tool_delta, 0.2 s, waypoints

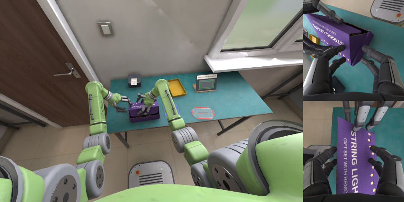R -80 679 409, -56 83 -7, -15 -2 99, 82, tips 19 -49 147, 18 49 147, -18 49 147, -18 -51 146. L -176 676 408, 57 82 1, -72 51 -47, 40, tips 18 28 146, 18 -28 147, -18 -28 146, -18 28 146. Base. Camera 803, 0 83 56, 100 0 0

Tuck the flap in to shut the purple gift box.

R499503502501499501501t500500500i500500500m500500500r500502500 L500500500500500500501t500500500i500500500m500500500r500500500 B500500500
